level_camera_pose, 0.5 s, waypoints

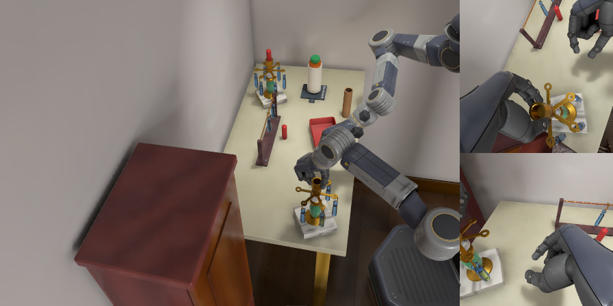R 205 1074 941, -24 82 -52, -91 0 41, 9, tips 15 30 125, 16 64 126, 6 43 74, -10 40 66, -22 39 59. L 145 1011 796, 12 98 -16, 60 -20 -77, 24, tips 18 -28 124, 23 -67 125, 6 -67 125, -9 -41 57, -21 -40 52. Base. Camera 1215, -8 73 68, 99 11 0
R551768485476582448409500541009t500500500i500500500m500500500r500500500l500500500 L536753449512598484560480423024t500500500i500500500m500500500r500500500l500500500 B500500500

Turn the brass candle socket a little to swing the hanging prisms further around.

Ri499500500 L536752450506598480528480406009t498468487i499515495m500514494r499499499l500499500
